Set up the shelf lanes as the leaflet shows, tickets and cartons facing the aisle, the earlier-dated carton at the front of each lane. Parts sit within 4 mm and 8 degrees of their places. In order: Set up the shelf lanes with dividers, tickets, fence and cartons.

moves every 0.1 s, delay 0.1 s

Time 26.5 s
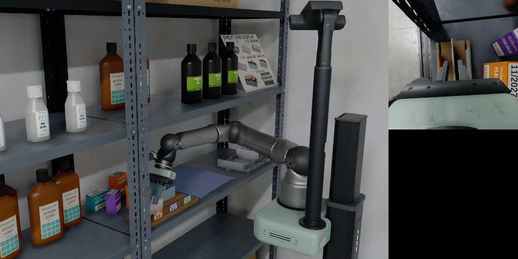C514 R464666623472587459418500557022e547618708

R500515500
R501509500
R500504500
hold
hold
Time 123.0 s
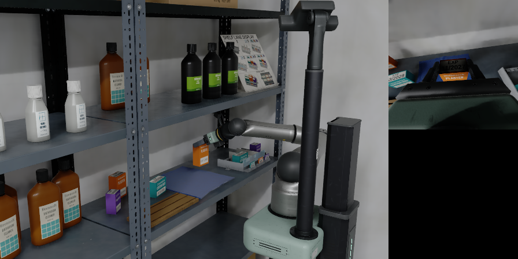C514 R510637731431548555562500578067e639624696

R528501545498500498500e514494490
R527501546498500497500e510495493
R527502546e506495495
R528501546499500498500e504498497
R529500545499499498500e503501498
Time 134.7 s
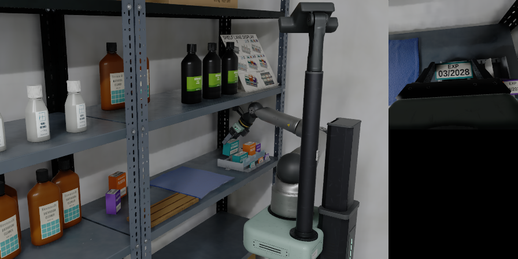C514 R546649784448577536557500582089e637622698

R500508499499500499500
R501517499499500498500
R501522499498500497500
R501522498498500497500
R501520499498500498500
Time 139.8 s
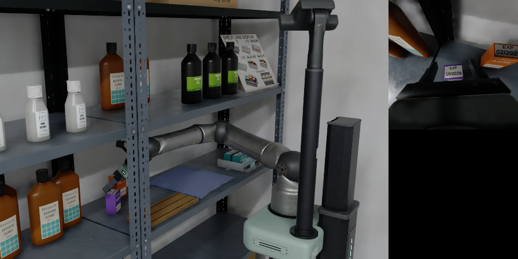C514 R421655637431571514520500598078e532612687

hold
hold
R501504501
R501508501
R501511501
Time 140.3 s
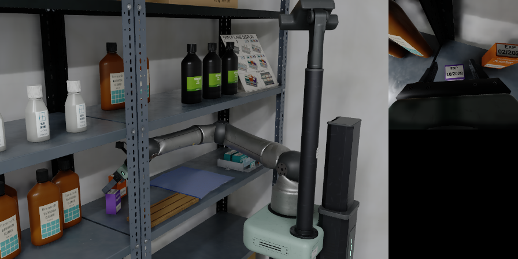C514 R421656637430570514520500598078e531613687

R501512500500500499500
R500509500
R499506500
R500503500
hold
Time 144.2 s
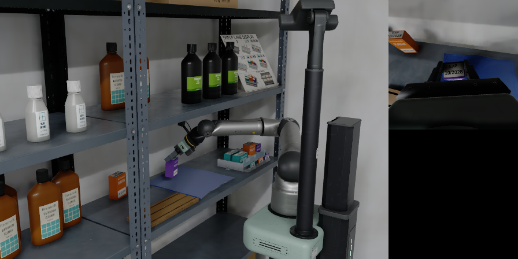C514 R475650714429566526534500594050e607614707

R531496543500503501500e528504493
R531496543501503501500e525505493
R531495543501503501500e523505493
R531495544500503501500e521505493
R531496544500503501500e517506494
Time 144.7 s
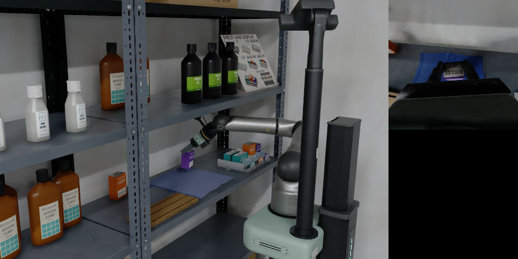C514 R493647738430565530540500592050e623616704

R531495543501503501500e516506494
R531495543501503501500e513507495
R531496543501503501500e510508496
R531496543501504501500e506508498
R531495543
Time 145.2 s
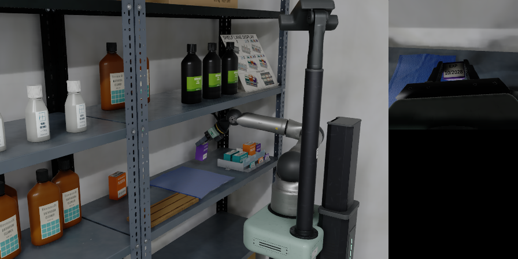C514 R510645762430563534544500590050e630620701

R532497543500503500500
R533497542500504500500
R534496542500503500500
R534497541500503499500e493508503
R535499540500503499500e491505505
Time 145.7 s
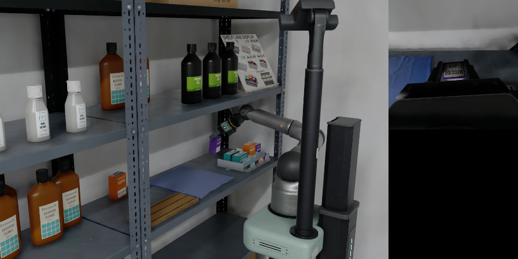C514 R528643786432563538549500587050e631623701

R536499538500503499500e490501505
R539499537499503498500
R541502534498503497500
R542501530499503497500
R543503525499503497500
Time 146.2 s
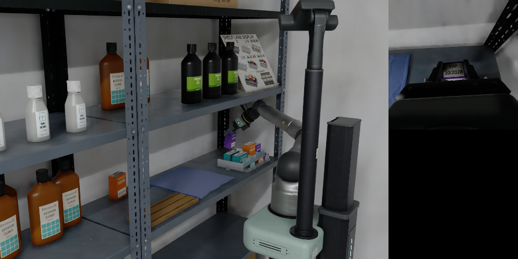C514 R549643807436566540554501584050e624623704

R541504519498503496500
R532503512498502497500
R523502507498502498500
R512501503
hold
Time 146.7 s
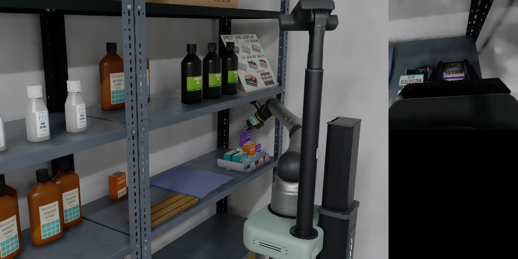C514 R568644817441570540557501582050e618620705

hold
hold
R500509500
R501518500501499499500
R501522500
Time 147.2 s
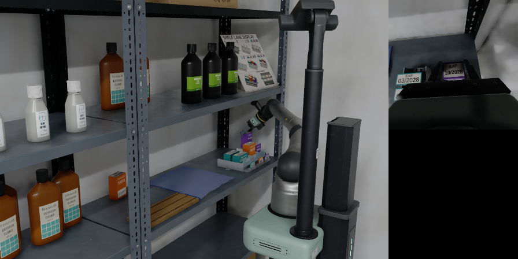C514 R569647817442570541557500582050e619621705

R501522499
R501521499
R501519499
R500514499
R500508500499500500518
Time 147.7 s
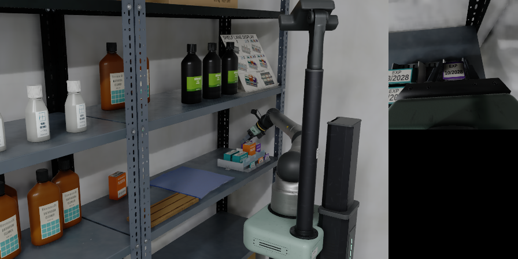C514 R569659816442571541557499582050e621627705

R501504500
hold
hold
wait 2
R500489500
R498479498
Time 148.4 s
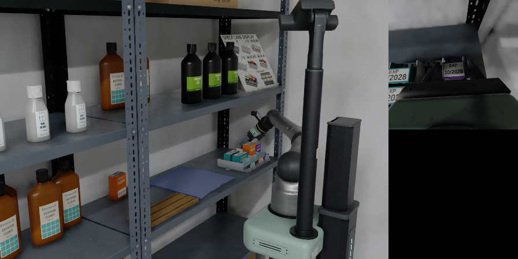C514 R570660817442571540557500582068e621628705

R489481490501500500500
R479490480
R471495471500499501500
R464495465500498501500e522504491
R461497463501498501500
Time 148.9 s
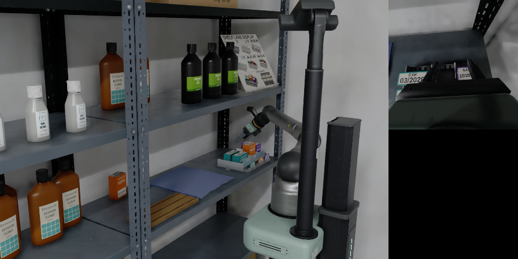C514 R561653808441570540556500583068e629626702

R460498463501498502500
R461499462500498502500
R461499462500498501500
R460499462501498501500e502497499
R460499463501498502506
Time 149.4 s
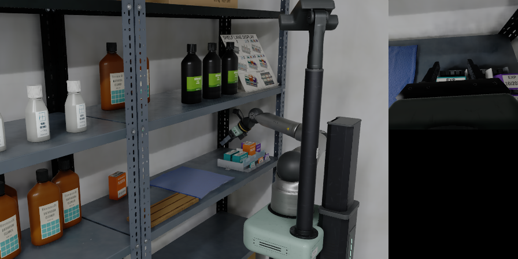C514 R540652787439569539554500584068e636625698

R461500463
R460499462501498501509
R460499462501498502500e492493504
R460498463500498502505e488496506
R460498462500498501500e485494507
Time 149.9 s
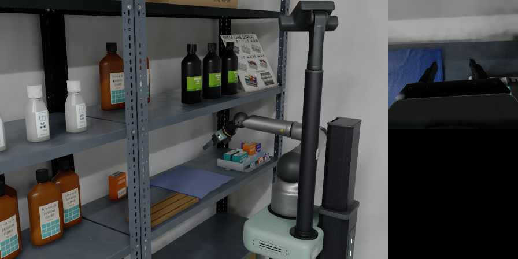C514 R518651766436566539551499586079e634621699

R461499462501498501505e482496508
R461499462e481495508
R460499462500498501504e477496509
R460498462501498502500e475498509
R461498463501499502503e473499509
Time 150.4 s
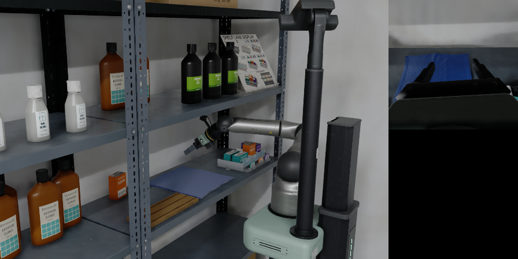C514 R496650745433564538549500587093e623618704

R461499463500498501500e468499509
R460499462500498501500e465501509
R460499462501499501500e463502508
R460499463501499501500
R460500462501498502500
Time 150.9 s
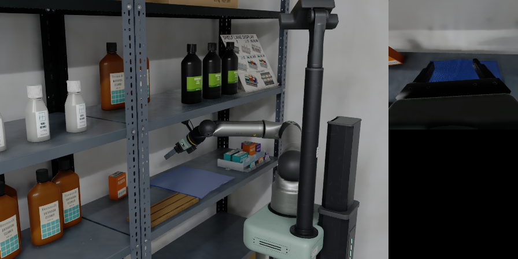C514 R474649724431562537546500589096e605618708

R461499462501498502500e459500502
R461499462e455501500
R460498463500499501500e455501498
R460498463501498502500e454501495
R461500463501498502500e455502493
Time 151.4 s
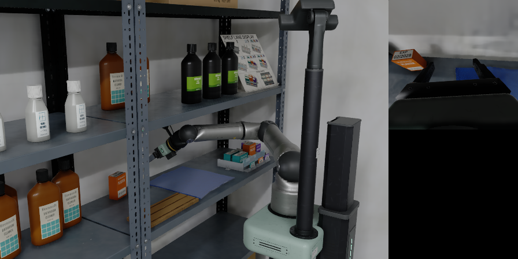C514 R452649702428560535544500590096e581618709

R461501462e454501490
R461501463501499501500e453502487
R462501465501498502500
R466502468
R474503475500499501500
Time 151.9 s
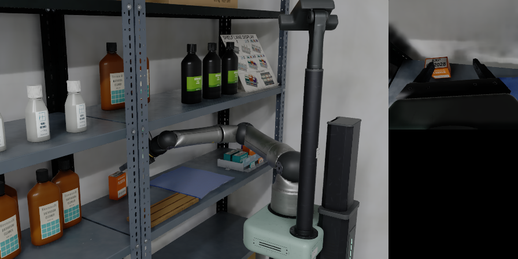C514 R430649682425557534541500591096e555618702

R482502483
R491501492
hold
hold
hold
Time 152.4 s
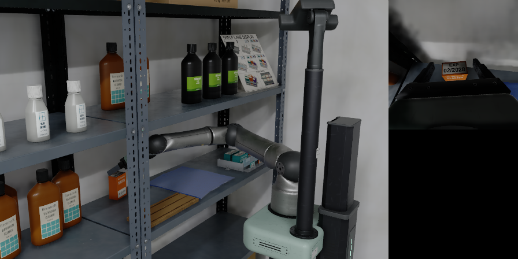C514 R422650674425557533540500591096e545618698

R501504500501500501500
R501508501e502510502
R501511501
R500511500
R500509499
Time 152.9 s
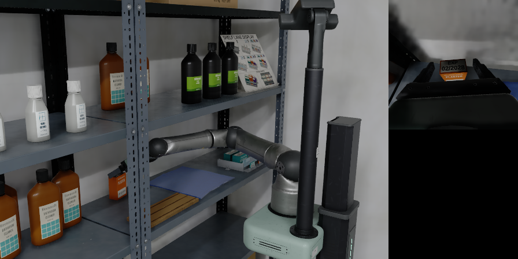C514 R422654674424556534540499591096e546621698

R500506500
R500503500
hold
R500500500500500500466
hold
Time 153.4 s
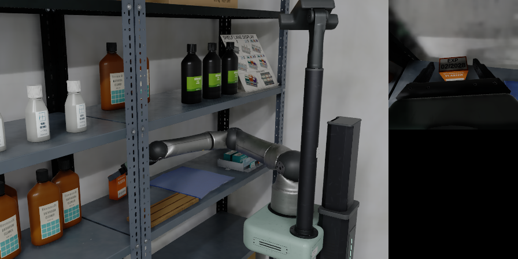C514 R422656674424555534540500591096e546623698

hold
hold
hold
R500498500500500500492
R500495500
R500493500
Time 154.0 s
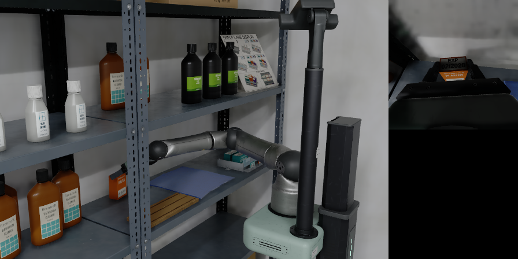C514 R422655674424555534540499591067e546623698

R500493500
R500495500
hold
hold
hold
R510498510499500500500
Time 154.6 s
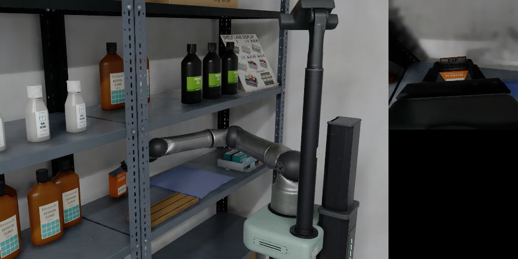C514 R422653674424556534540499591067e546621698

R521496521
R530494531e537500516
R535494535e544498516
R538494538e547495514
R538493539e549497512
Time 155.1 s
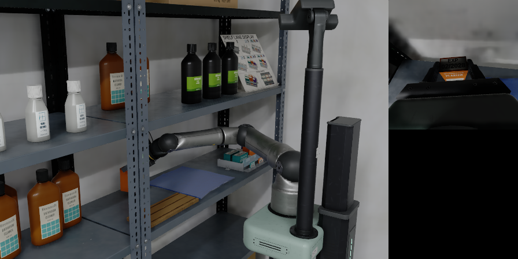C514 R434651686424556533540500591067e561620705

R537493539499500499500e548496509
R538494539e548496506
R538493538e546495503
R539493538500501499500e544494500
R539492538e543494498
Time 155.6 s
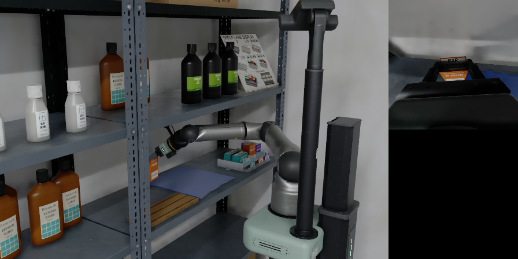C514 R455647708424557533541501591067e588618709

R538492537500500499500e542494496
R539492538e540494494
R539494538499500499500e537496493
R538494538e534497492
R538494538e532498491
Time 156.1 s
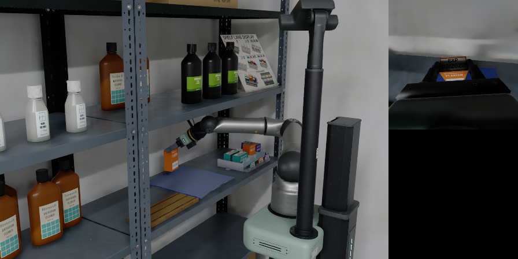C514 R477643729426558533541500591067e611615707

R538495538e529501491
R538496539e525506492
R537498539e521510493
R538500540e520512493
R538500540501500501500e517514494
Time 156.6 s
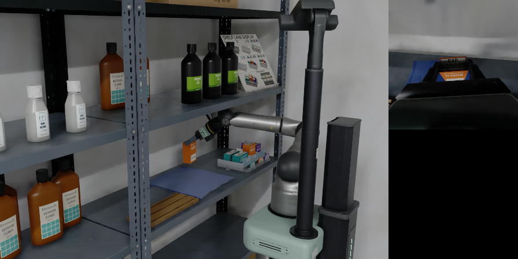C514 R498641751426558533541501591067e626617702

R537500540501501502500e514518495
R536501540501501502500
R537500539502501503500
R539499538502501504500
R540497537502501504500
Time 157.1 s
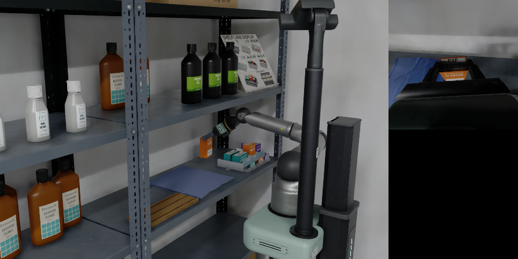C514 R518641773424555534542500591067e634626699

R541494536503502505500
R541492534503503505500
R544489531503504506500e505514497
R545488528503505506500
R544491523502506503500
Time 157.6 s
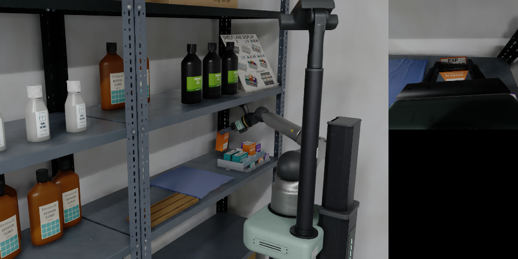C514 R541637793420546540545501589067e638634697

R540496517500506499500
R531504510497506495500
R520511503495506492500
R510513499495504492500
R506510497496503493500
